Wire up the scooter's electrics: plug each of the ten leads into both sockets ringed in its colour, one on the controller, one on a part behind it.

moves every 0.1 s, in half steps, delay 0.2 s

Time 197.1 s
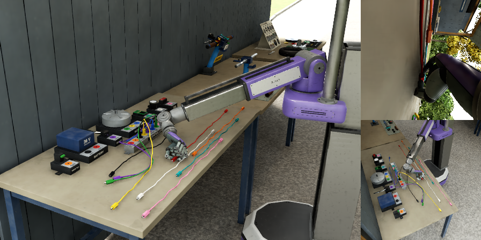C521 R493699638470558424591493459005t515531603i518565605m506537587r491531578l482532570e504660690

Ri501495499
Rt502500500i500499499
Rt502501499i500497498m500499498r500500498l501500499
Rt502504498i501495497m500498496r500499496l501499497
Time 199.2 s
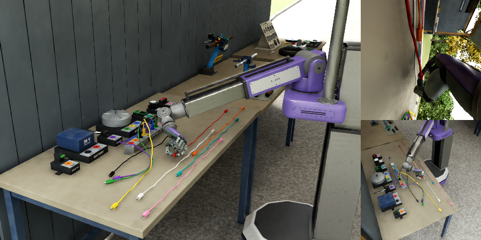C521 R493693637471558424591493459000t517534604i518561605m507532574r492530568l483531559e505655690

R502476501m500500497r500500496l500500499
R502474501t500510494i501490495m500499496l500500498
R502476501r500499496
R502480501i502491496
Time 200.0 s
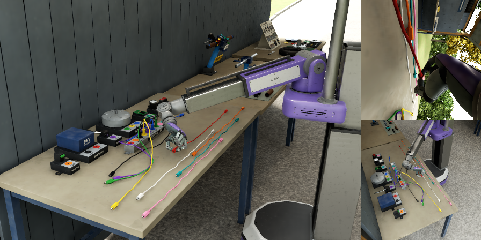C521 R492687637471558424591493459000t517535604i519559604m507532571r492529564l483531557e505650690

R503494500
R503486500
R502476501499502502500
R499470504497504500500
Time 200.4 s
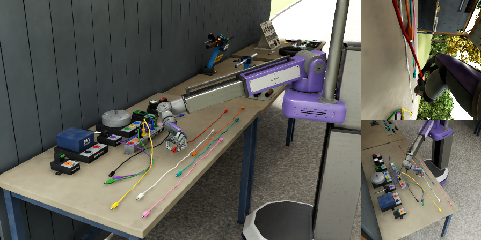C521 R493687637471558424591493459000t517535604i520559604m507532571r492529564l483531557e505650690

R498472506494510501500
R492476507490516500500
R488480509484524498500
R484482511480532497500
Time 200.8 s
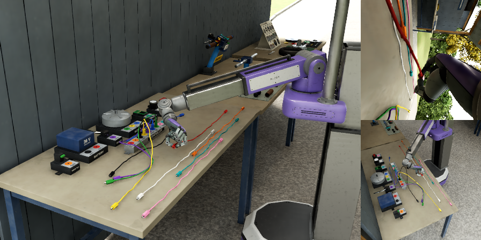C521 R492682638468557424589492456000t517535604i520559604m507532571r492529564l483531557e506646691

R481480515477540497500t501511492i501490495m500500499l501500500
R477476517472546496500
R473476519469554494500t501513491i501488494
R470476520469562491500t502515489i502486492
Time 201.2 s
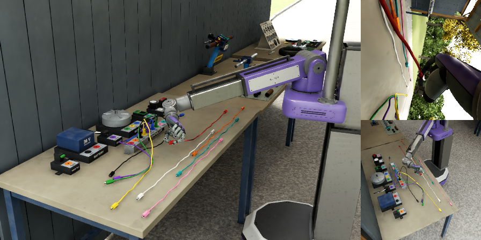C521 R488678640453548426578483439000t517535604i520559604m507532571r492529564l483531557e512648697

R467474523467568487500t502517487i503485490
R465474523465570483500t503519486i504483489
R462474524466568479500t503521484i504482488
R463476525467564474500
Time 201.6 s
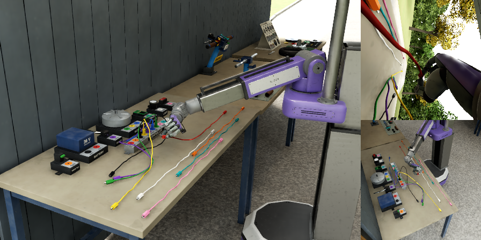C521 R480673644428538442545463419000t517535604i519559604m507532570r492529564l483531556e525652700

R463476525466560472500
R462478524466558466500
R462480524465554463500
R463484522464550462500
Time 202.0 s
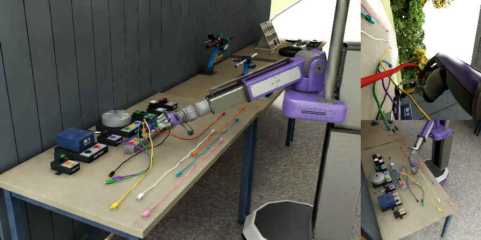C521 R471668650415543470498439421000t517536605i519559604m507532570r492529564l483531556e535652694

R463484522463546459500
R463486522461544455500
R462488524459540451500
R462490524461536450500
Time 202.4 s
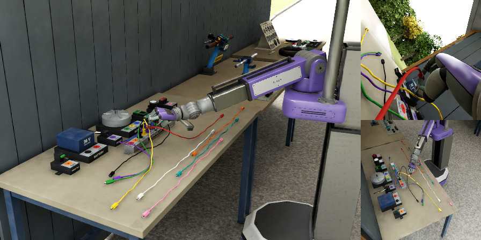C521 R463666655423562486454430446000t517536605i519559604m507532570r492529564l483531556e536646687

R458488526457532447500
R459488527455528447500t502521482
R460492525453524446500
R465496523455520447500
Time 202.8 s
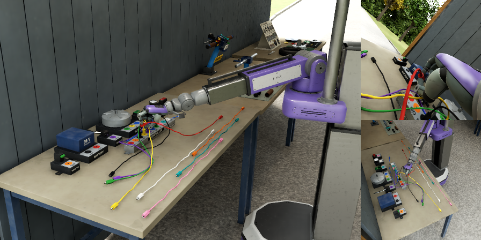C521 R455666659446582483419444482000t517536605i519559604m507532570r492529564l483531556e527635684

R465496519458514450500
R468498518460510454500
R475500516465506460500
R479504514470502467500
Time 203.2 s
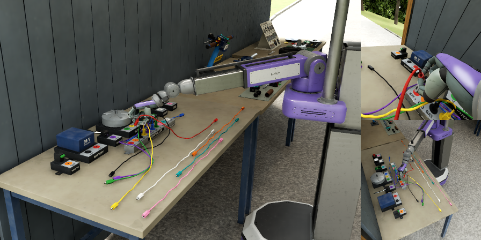C521 R448666662476589460403478508000t517536605i519559604m507532570r492529564l483531556e511625689

R483512512477500475500t502519483i504483490
R487524510480498480500t502517485i503485492
R491542508485498486500t501513488i502489495m500500499r500500498l500500499
R495554506490500493500t500510491i501492497
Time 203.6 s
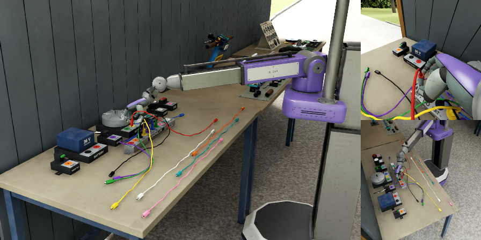C521 R444667664497582442401505512000t517536605i519559604m507532570r492529564l483531556e498624697

R500556503l501500500
R502550501r499500500l501500501
R502536501500500500500i502490495
R503520500
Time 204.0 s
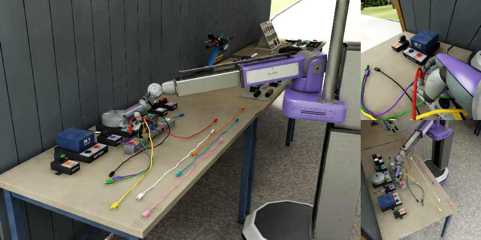C521 R442677665503577436402513511000t516537604i518561605m507532569r492528563l483531555e493633700

R503508502
hold
R502498501
hold
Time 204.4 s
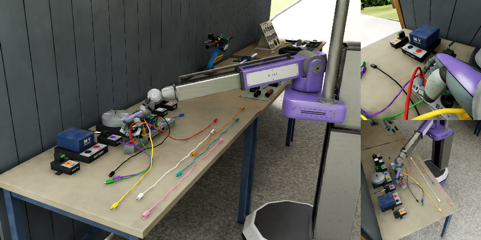C521 R442683665503577436402513511000t516536604i519560605m507532569r492528563l483531556e493638700

hold
hold
hold
R504494501
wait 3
R502500501501500498500t501512490i502489494m500500501l501500501
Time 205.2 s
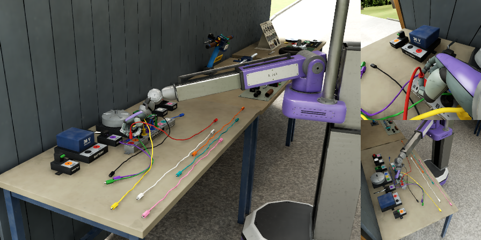C521 R442683665503577436402513511000t516536604i519560605m507532569r492528563l483531556e494638700

R502504501t502513489i503487493
R500510500503500500500t502514489
R500514500503500500500
R502514501t503512492i494491495
R503510502
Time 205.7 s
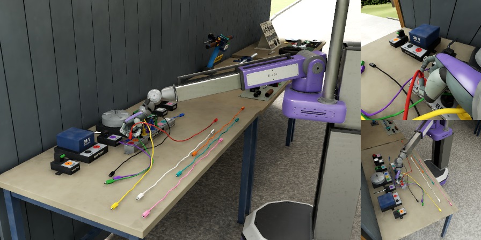C521 R442685665504578437402514511000t515538602i527558605m507532570r492528563l483531556e493639700

R503506502t505510494i495488492
R504502501i500484490
R503502502t505511492i502483489
R500502503
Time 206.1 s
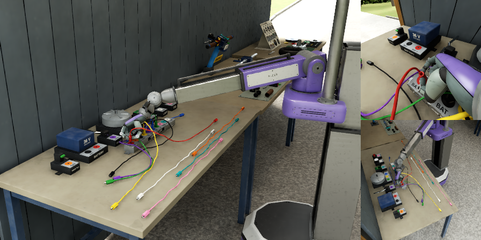C521 R442687665504578438402514511000t514539602i520562607m507532570r492528563l483531556e493641699

R498502503t504515489i503482487
R497502500t504518487i504480486
R501502498t504520484i505478484
R504502498t504523482i506477482
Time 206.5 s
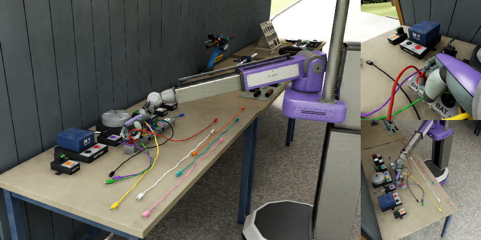C521 R442688665504578438402514511000t516538602i519560605m507532570r492528563l483531556e492642700

R504506498t504525480i506475479
R503512500
R503516502
R503520502t504524481
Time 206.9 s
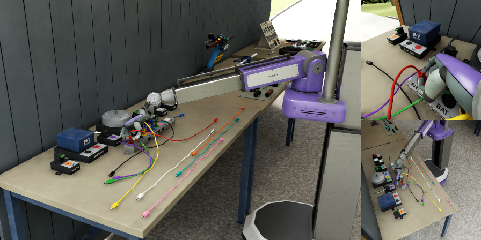C521 R442688665504578438402514511000t517538602i519560604m507532570r492528563l483531556e492642699

R503524502
R503526502t504523484i506475477
R502512501498500499500t505523485i507473475
hold
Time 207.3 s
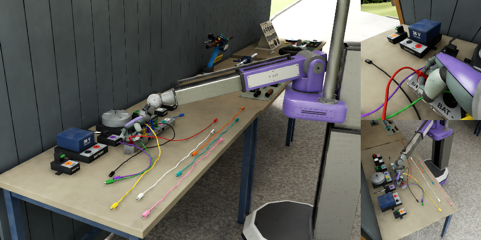C521 R442691665504579438402514511000t517539600i519560605m507532570r492528563l483531556e492644699

hold
hold
hold
hold
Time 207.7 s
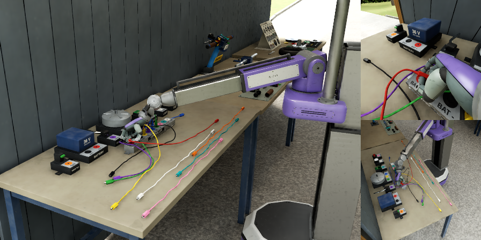C521 R442691665504579438402514512000t518539600i519560604m507532570r492528563l483531556e492645699

hold
hold
hold
hold
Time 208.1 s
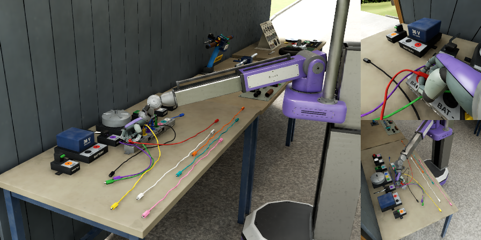C521 R442691665504579438402514512000t518539600i519560604m507532570r492528563l483531556e492645699

hold
hold
hold
hold
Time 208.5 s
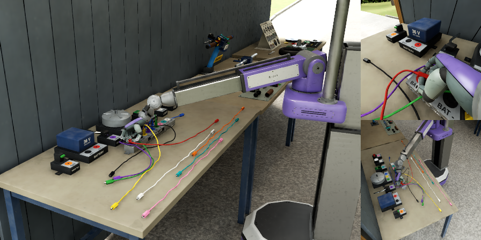C521 R442692665504579438402514512000t518539601i519560604m507532570r492528563l483531556e492645699

Rt504525483i507474477
hold
R503506500
R503500500
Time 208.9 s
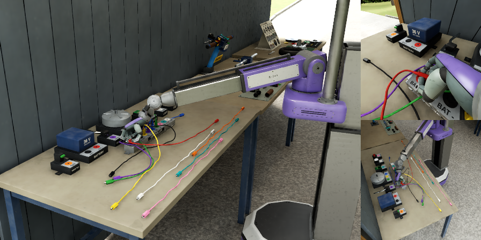C521 R442692665504579438402514512000t518538601i519560604m507532570r492528563l483531556e492645699

R504488501
R504464501
R509440502502494501500i507474477
R523430503508484503500t504521486i506477481m500500499r500500499l501500500
R540432503512474507500t503517490i505480486m500500498r500500497l500500499
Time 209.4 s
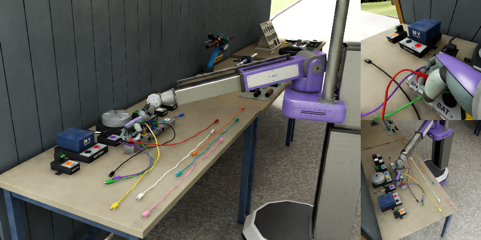C521 R442689665505578438402515511000t517539601i519560604m507532570r492528563l483531556e493642699

R559446505517460511500t502513493i504484489
R576460506522446514500i504483489r500500499
R588474507525436517500t502516490i504481486m500500501l501500501
R594484506524430518500t503519489i505478483l501500502
